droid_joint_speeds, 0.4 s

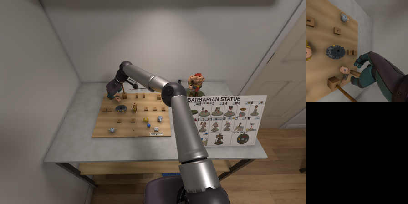R joints -10 76 54 37 -22 62 -116, 679 383 108, 48 17 -86, -67 71 -23, 36, tips 15 21 124, 24 72 125, 6 73 125, -10 40 66, -21 39 59. Torso joints 716. Base. Camera 22 153 759, 66 -2 -75, -3 -100 0

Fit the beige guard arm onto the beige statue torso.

[-0.02, 0.11, 0.02, -0.09, 0.00, 0.02, -0.21, 0.62, 0.000, 0.000, 0.000, 0.000, 0.000, 0.000, 0.000, 0.000, 0.000, 0.000, 0.000, 0.000, 0.000, 0.000, 0.000, 0.000, 0.000, 0.000, 0.000]
